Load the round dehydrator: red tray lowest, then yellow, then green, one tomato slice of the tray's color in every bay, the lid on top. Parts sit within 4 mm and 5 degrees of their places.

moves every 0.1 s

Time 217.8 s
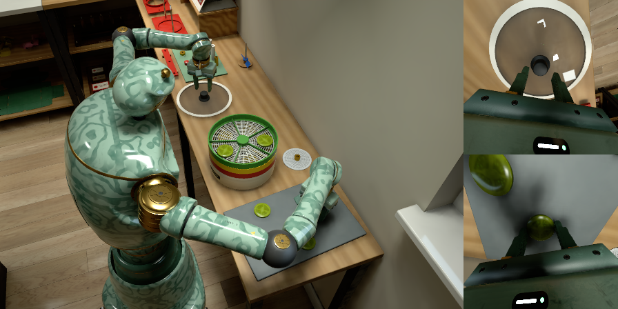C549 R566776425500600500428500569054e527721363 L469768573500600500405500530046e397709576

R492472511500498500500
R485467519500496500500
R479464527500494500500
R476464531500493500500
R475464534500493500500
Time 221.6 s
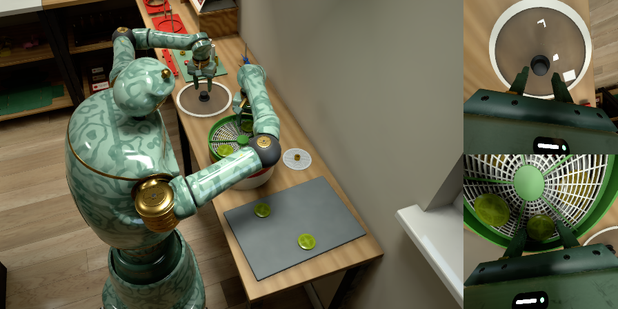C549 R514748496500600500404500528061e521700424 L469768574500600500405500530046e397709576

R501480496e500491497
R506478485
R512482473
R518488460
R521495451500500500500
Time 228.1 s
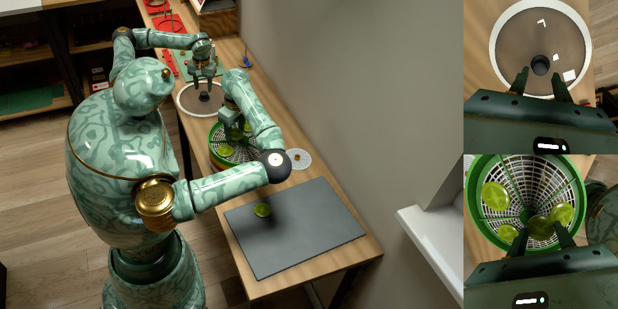C549 R500738479500600499434499425053e526701414 L469768574500600500405500530046e397709576

R479505530501489500500e486508533
R485503521501492500500
R493501510
R498500503
hold
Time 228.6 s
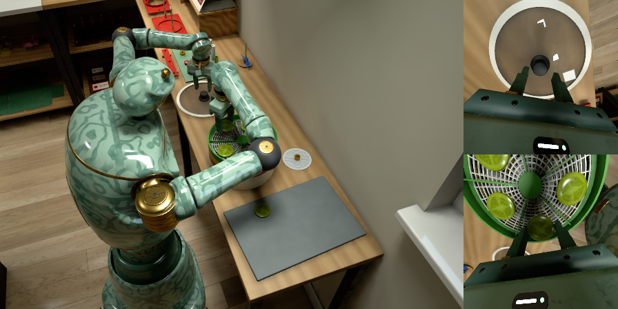C549 R493739489500600500444500417053e522703424 L469768574500600500405500530046e397709576

hold
hold
R499509501
R498517503
R498520502
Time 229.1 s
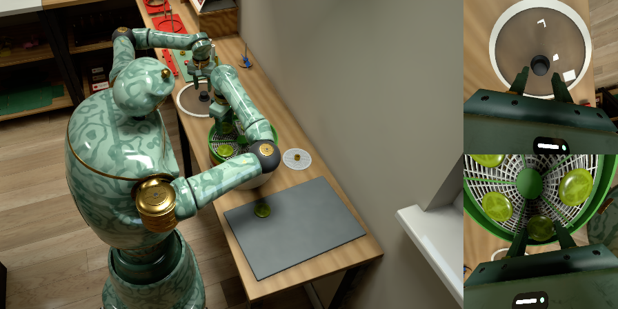C549 R493744489500600500443500418053e522706424 L469768574500600500405500530046e397709576

R499517501
R500511500
R500504499500501500507
hold
hold
hold
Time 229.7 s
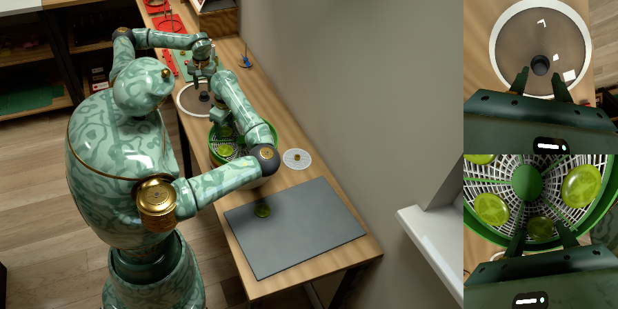C549 R493748489500600500443500418060e522710424 L469768574500600500405500530046e397709576

R500490499
R501481497e501487498
R506476486500503500500e506483487
R513478473500506500500
R519483461500508500500
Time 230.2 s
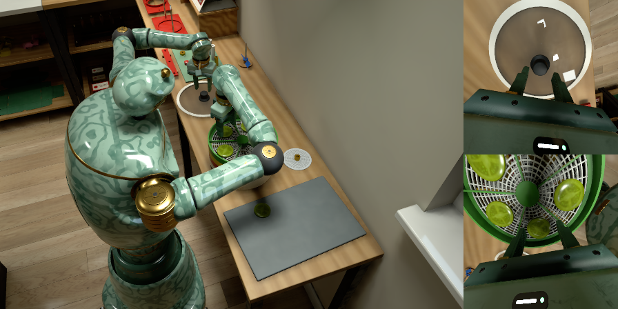C549 R496739484500600500440500420060e524703419 L469768574500600500405500530046e397709576

R522489454500510500500
R524494451500511500500e515494449
R525496450499511500500e512498447
R525498449499511500500
R525500449499511500500
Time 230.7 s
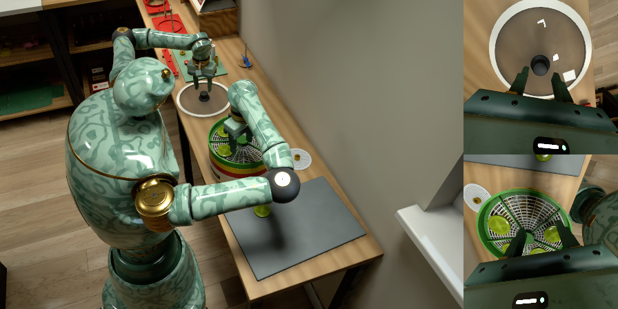C549 R508736460500600501426501433060e531700392 L469768574500600500405500530046e397709576

R523507451499512500500
R522515453499512500500e498515448
R520527459499512500500
R517538466499512500500
R513546474499512500500
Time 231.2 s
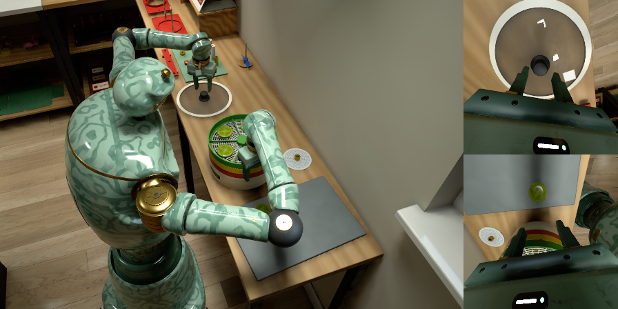C549 R519746438500600501413500450060e530709367 L469768573500600500405500530046e397709576

R510549479500511500500
R508547483500510500500e490537479
R507542485499509500500e489534483
R506532489499507500500e491524488
R504521492500505500500
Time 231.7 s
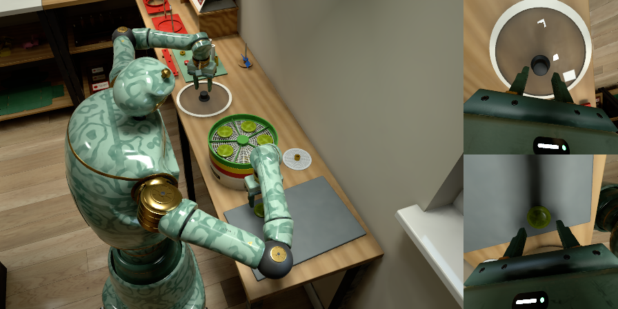C549 R524769429500600500406500466060e525726357 L469768573500600500405500530046e397709576

R501511496
R500503498
hold
R500499500
hold
hold
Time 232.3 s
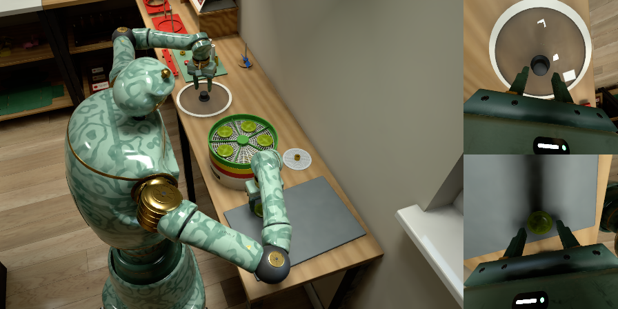C549 R524772428500600500405500468060e524728356 L469768573500600500405500530046e397709576

hold
R501506500
R502512500
R501514500
R500512500
R500507500
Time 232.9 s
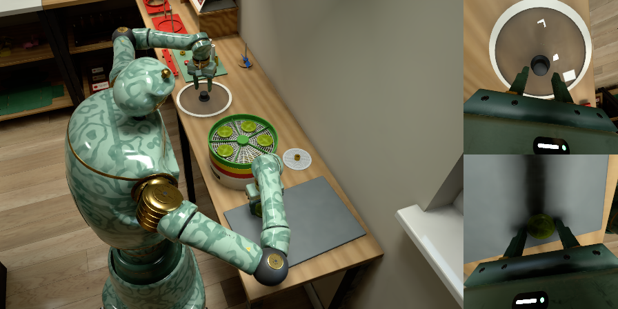C549 R525777428500600500405500467060e523731356 L469768573500600500405500530046e397709576

R500503500
R500501500
hold
hold
R499499500500500499493
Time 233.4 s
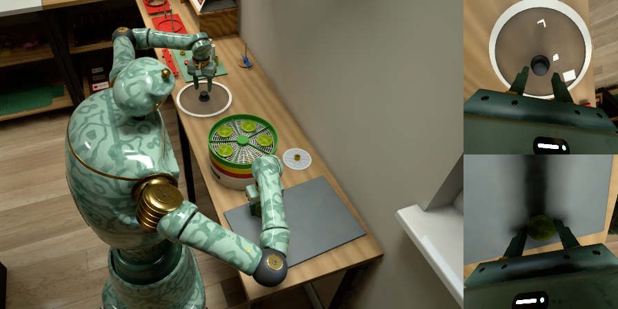C549 R525778428500600500405500467060e522732356 L469768573500600500405500530046e397709576

hold
hold
hold
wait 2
R500491500
R500480501
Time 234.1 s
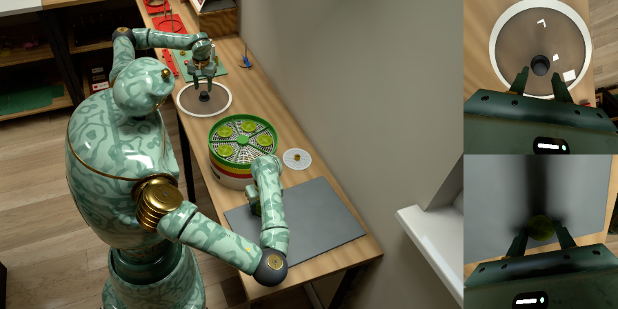C549 R525777428500600500405500467054e523731356 L469768573500600500405500530046e397709576

R498467503
R497457506
R497450509
R496447512500500501500e510461516
R494447517e509461522
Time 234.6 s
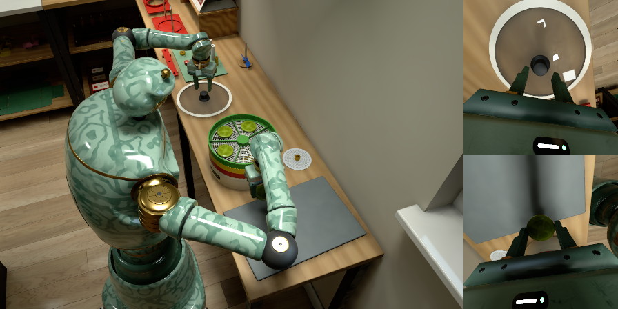C549 R524755432501600500405501467054e527714360 L469768573500600500405500530046e397709576

R492452524
R489464535
R487478543
R486491546
R487498544e502496547
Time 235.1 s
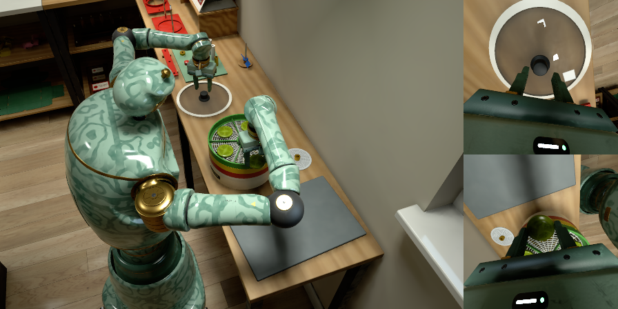C549 R518739450500600500405500468054e531699380 L469768574500600500405500530046e397709576

R489501534e501503536
R493502523501499500500
R497502512
hold
hold
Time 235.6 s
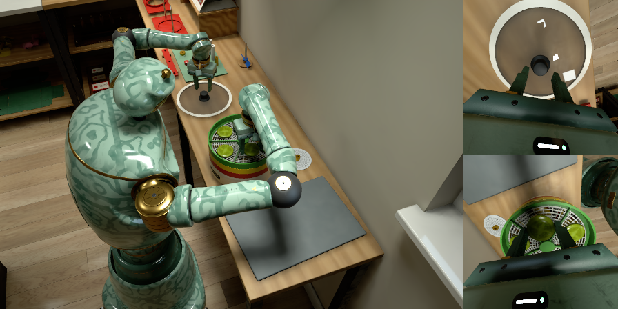C549 R515739461500600500406500467054e531700392 L469768573500600500405500530046e397709576

hold
hold
R499509499 L500509500
R498518499 L500517499
R498521500 L500521499
R499517500 L500518499
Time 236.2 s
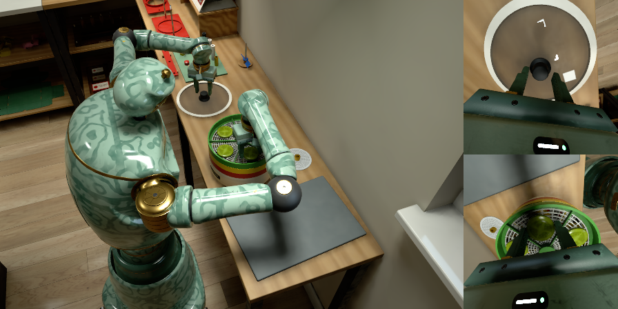C549 R515745461500600500406500467054e532704391 L469774573500600500405500530046e397710577

R500511499 L500511500
R500505499 L500504500
L500501500
hold
hold
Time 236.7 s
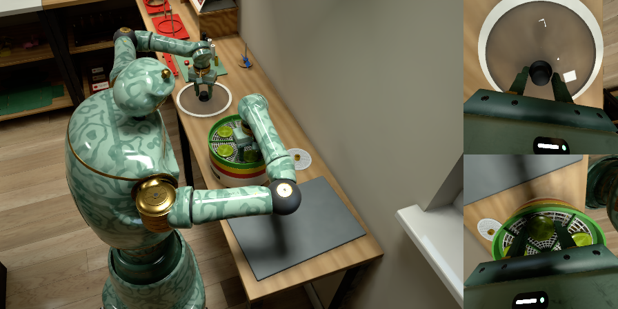C549 R515748461500600500406500467054e532707391 L469777573500600500405500530046e398710577

R499499500500500500507 L500499500500500500470
hold
hold
L499499499
hold
